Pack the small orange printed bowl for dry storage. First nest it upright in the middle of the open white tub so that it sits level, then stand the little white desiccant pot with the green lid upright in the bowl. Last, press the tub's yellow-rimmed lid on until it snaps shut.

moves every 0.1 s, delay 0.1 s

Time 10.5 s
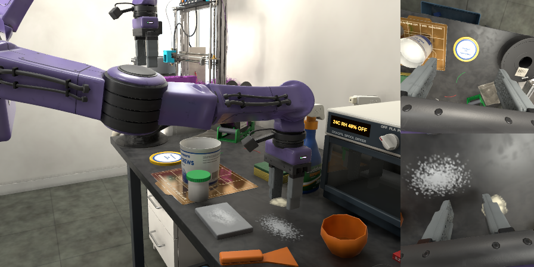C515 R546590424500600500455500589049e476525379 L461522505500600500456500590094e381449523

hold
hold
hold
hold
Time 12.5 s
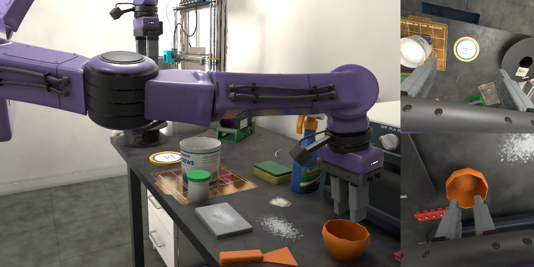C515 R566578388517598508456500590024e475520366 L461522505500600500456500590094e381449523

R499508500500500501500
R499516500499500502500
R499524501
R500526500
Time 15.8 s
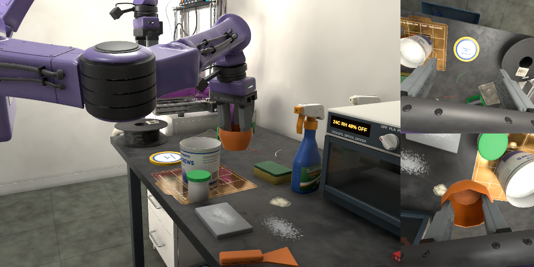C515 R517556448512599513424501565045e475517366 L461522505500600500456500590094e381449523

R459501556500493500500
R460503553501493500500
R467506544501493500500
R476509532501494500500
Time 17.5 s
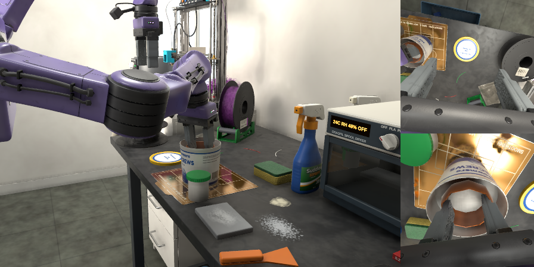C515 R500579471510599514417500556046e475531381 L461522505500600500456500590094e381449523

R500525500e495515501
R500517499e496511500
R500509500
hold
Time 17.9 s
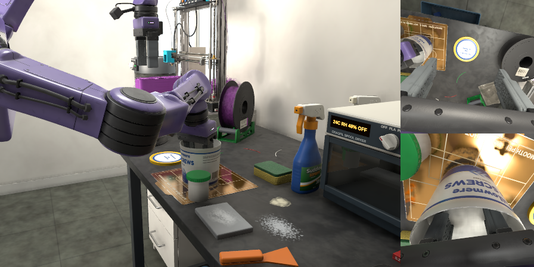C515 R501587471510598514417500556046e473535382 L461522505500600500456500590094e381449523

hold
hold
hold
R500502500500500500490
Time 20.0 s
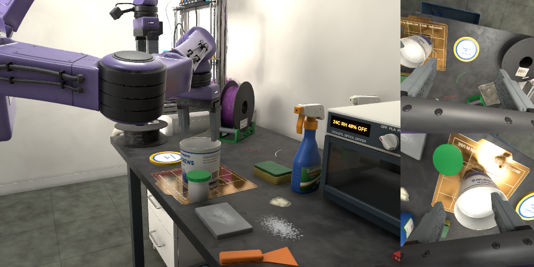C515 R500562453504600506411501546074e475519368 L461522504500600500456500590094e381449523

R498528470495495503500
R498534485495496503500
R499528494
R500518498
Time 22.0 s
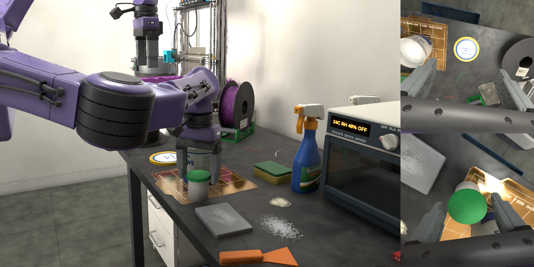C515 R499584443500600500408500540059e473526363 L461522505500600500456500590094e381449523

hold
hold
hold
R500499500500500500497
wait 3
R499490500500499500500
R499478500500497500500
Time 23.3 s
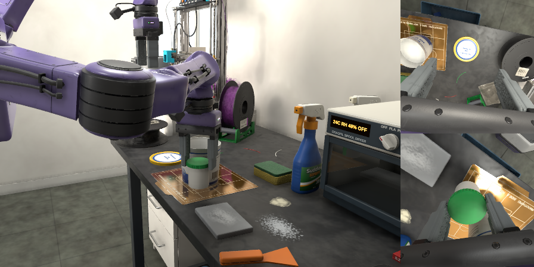C515 R499571443500600500405500531057e474518363 L461522504500600500456500590094e381449523

R500446506500484500500e505476509
R500458513500485501500
R501475529500486501500
R502488544500485500500
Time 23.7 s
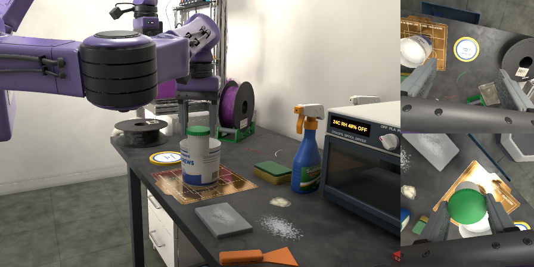C515 R499554446500600500401500513057e476511367 L461522504500600500456500590094e381449523

R502497556500485500500
R502502559500485500500
R502507549500486500500
R501510535500487499500
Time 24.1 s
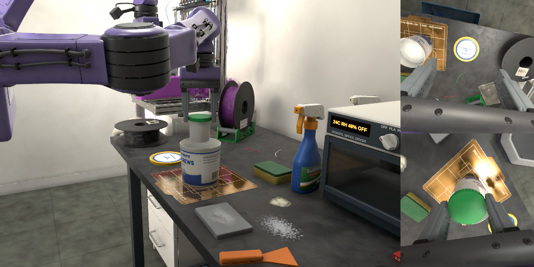C515 R500552463499600500400499496057e478509385 L461522505500600500456500590094e381449523

R501509519
R500505509
hold
hold
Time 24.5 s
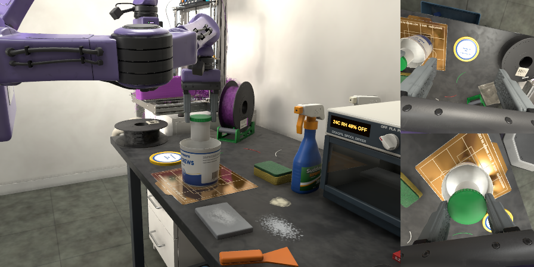C515 R500555470500600499401500487057e478510390 L461522504500600500456500590094e381449523

R500500500501500500500
hold
hold
R500511500
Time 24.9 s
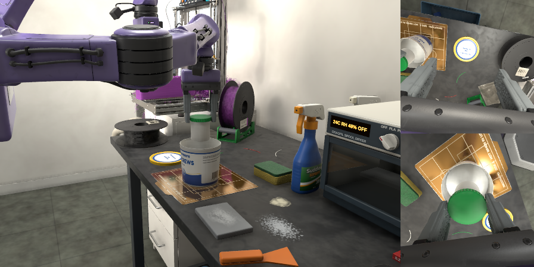C515 R500555470500600500401500487057e478510390 L461522505500600500456500590094e381449523

R500522501
R500535501
R500541500
R500546500
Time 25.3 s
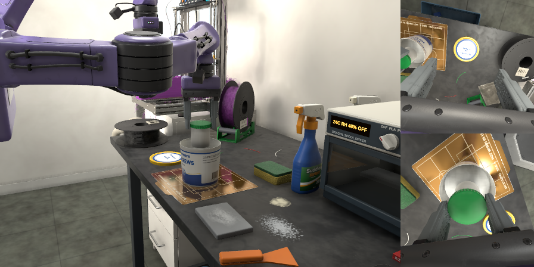C515 R500562470500600500401500487057e478515389 L461522505500600500456500590094e381449523

R500546500
R499540500
R499533500
R500523500
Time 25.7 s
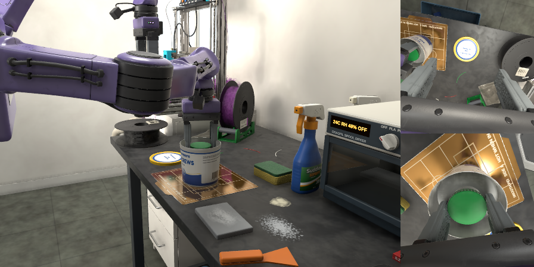C515 R500577470500600500401500487057e477522389 L461522505500600500456500590094e381449523

R500516500
R500509500
hold
hold
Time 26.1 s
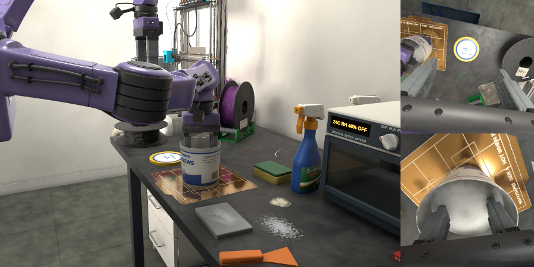C515 R500582470500600500401500487057e476524390 L461522504500600500456500590094e381449523

hold
hold
R500500500
hold
hold
hold
R500500500
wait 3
R500500500500500500505
hold
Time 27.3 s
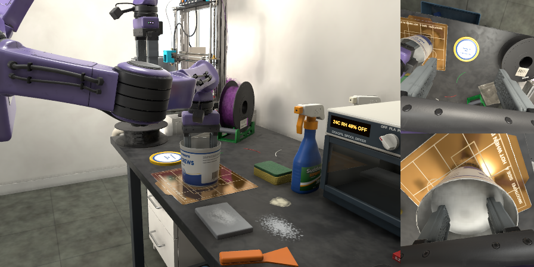C515 R500582470500600500401500487057e476524390 L461522505500600500456500590094e381449523

hold
hold
R500497500 L500502502500500500460
R500489500 L500509508500500500460
R500477499500499500500 L501519516500500500460
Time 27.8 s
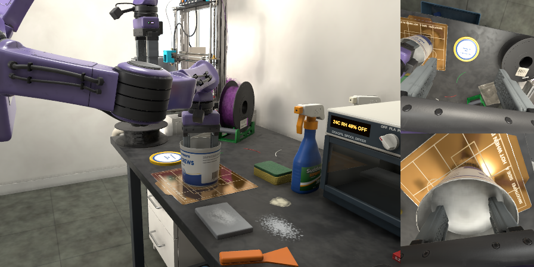C515 R500582470500600500401500487062e477524390 L461522505500600500456500590067e381449523

R500463499500497500500 L503531526500500500470
R499454501500495500500 L504540533
R495456507500494500500 L504547536
R489465516499493500488 L503551536e511520522
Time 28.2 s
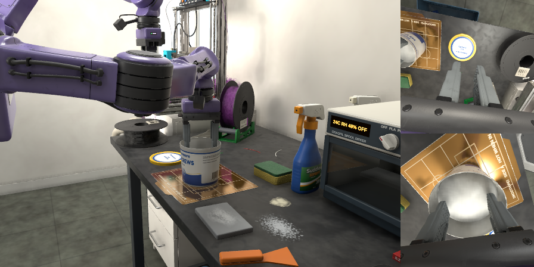C515 R500570470500600501401500483062e478516389 L462532513500600500456500590024e384453528

R479479530499493500500 L503554534e513522521
R470490543500492500500 L502555531e514524519
R464499551500491500500 L502557527e516524516
R464505551500490500500 L502558523e517526514
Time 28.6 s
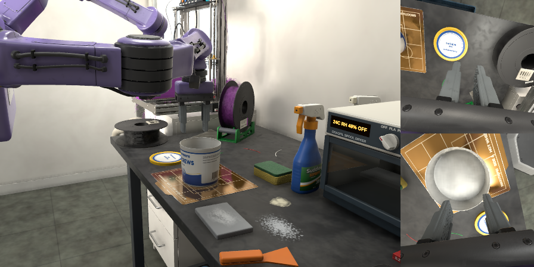C515 R493563481500600500403500475050e476513400 L463551525500600500456500590024e389461535

R470518542500490500500 L502560519
R478534531500491500500 L501561515
R487549517501491500500 L501561510
R494557508501491500500 L501558506
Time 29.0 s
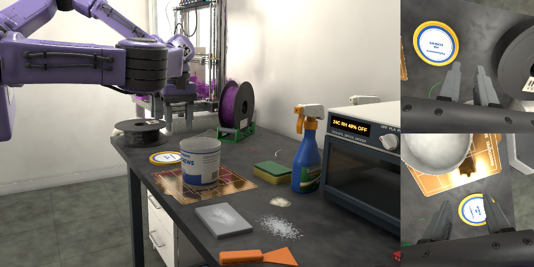C515 R483570494500600499407500464050e473518412 L464571531500600500456500590024e395471538

R498553502501492500500 L501548502e517526503
R499541500 L500535501
R500524499500497500500 L500520500
hold
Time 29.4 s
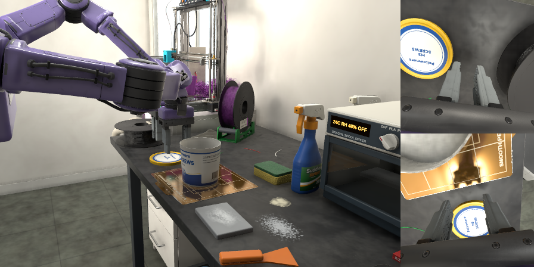C515 R482586495500600500410500457050e471525412 L464586532500600500456500590024e400478539

hold
hold
R500501500 L500501500
R499508501 L499508501
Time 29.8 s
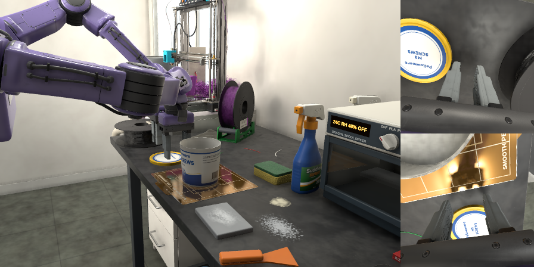C515 R482588495500600500410500456050e471526412 L464588532500600500456500590024e400478539

R499516502 L499516501
R498520503 L499520500
R498519503 L501518499
R498513504 L501513497
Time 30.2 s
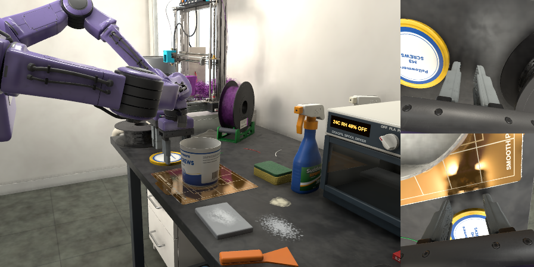C515 R482593496500600500410500456050e469529414 L464593532500600500456500590024e402481539

R498507505 L502507495
R497503506 L503503493
R497501506 L503501493
R498500504
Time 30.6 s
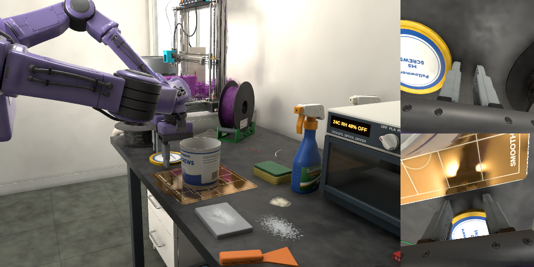C515 R481595498500600500410500456050e468530416 L465595531500600500456500590023e404483537

hold
hold
R498493503 L501493497
R498484503 L501485497
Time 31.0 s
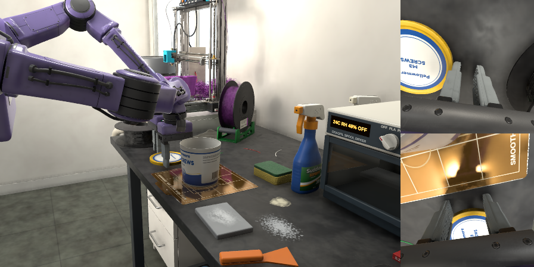C515 R481595498500600499411500455050e468529416 L465595531500600501455499590023e404482537

R499471502 L501472496
R499460502 L501461496e485479503
R499451502 L501451496e482476503
R499446502 L501446496e480474502
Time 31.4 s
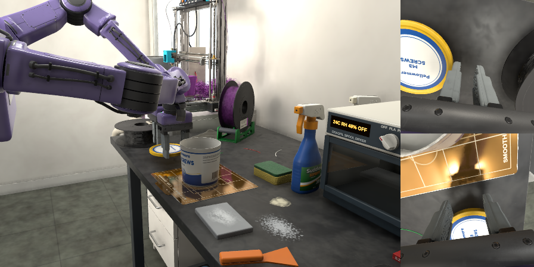C515 R481584498501600499411500455050e470523415 L465584531500600501455499589023e400476537

R499444501 L501444495e480474499
R501445497 L503446491e483476497
R507453487 L510454481e493482491
R514464476 L517465470e504489485
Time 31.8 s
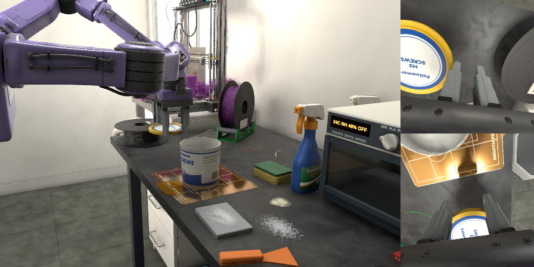C515 R482567496501600499411500455050e472514413 L466566529500600501455499589023e395468536

R521478465 L524479459e515497478
R526489458 L528489452e522503474
R528495455 L530496449e525508471
R528498454 L530498448e526511470
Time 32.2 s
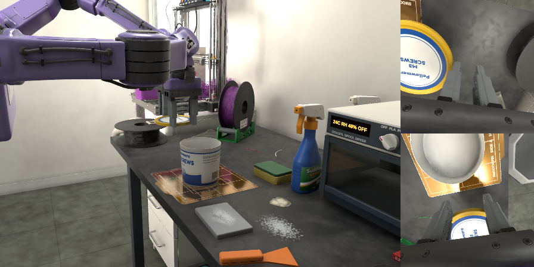C515 R490561483501600499410500455050e476511401 L474561516500600501455499590023e401468528

R528499454 L530499448e526514469
R528499453 L530500447e526516468
R528501453 L530501447e525519467
R527503454 L529503448e524521467
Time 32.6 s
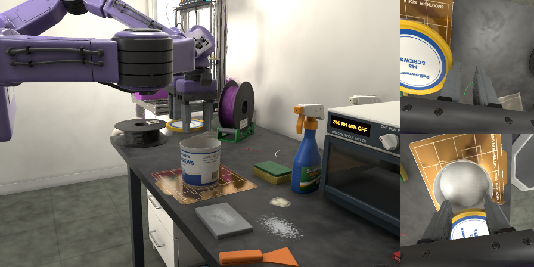C515 R500561467500600499411500455050e478511387 L484561500499600501455499590023e410473517

R522506462 L524506456
R516508472 L518509466
R509507485 L511508479
hold
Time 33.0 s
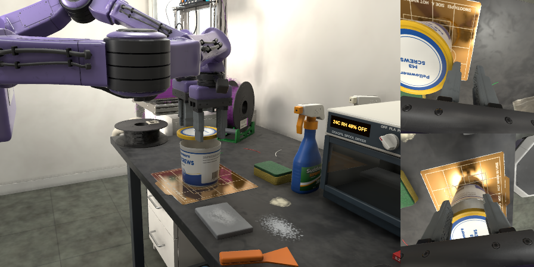C515 R507564456500600499410500455050e478512378 L491564489499600501456499590023e415479509

L502501494
hold
hold
R499505501504500503500 L501500495502500502500
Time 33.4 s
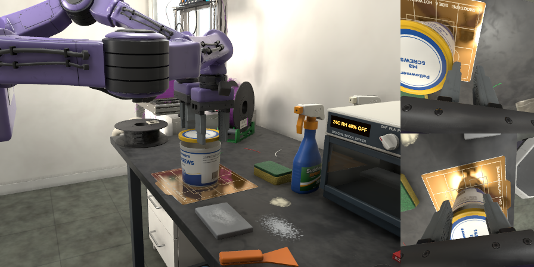C515 R507564455500600499410500455050e478512377 L491564488500600501455499590023e416479508

R500510500508500505500 L502501494505500504500
R500514500510500506500 L503501494508500505500
R499513501510500506500 L502501494508500505500
R498509503
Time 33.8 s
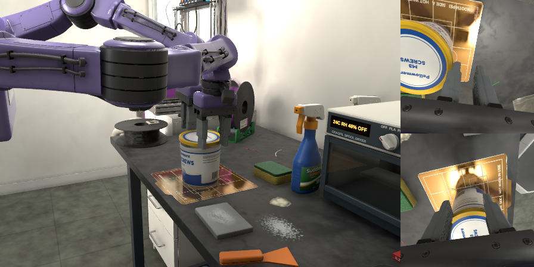C515 R508568455495600507411499455050e477516374 L492564488494599509456489589023e418483503

R497505505 L499501498
R496501506 L499501500
R496499506 L498502501
R497499505499500499500 L499505500496500498500
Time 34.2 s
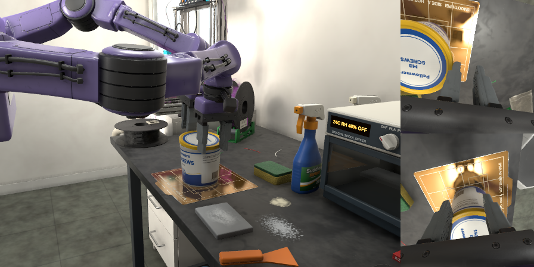C515 R507570456493599509411498455050e477517374 L491565488493599512456486589023e419483502

R498499504496500497500 L499508499493500497500
R498500505493500496500 L499512499491500496500
R497500505492500496500 L499513499490500496500
L500510499
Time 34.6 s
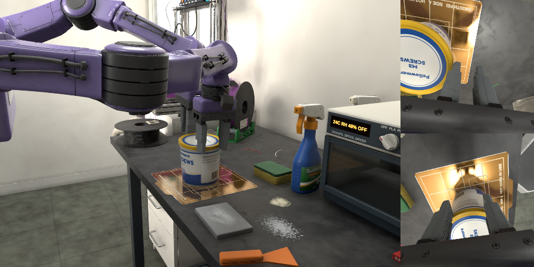C515 R507570456497600503411499455050e477515377 L491568489496600505455494589023e418482506

R498501503 L500505497495500498500
hold
hold
hold
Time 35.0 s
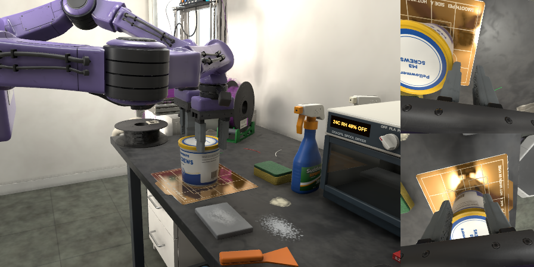C515 R507570456499600500410499455050e478515378 L491569489498600501455498589023e417482508

R500499499 L499500501
R502496496 L497498504
R502492495500500499500 L497494504499501499500
R502488497500501498500 L499489503499500498500
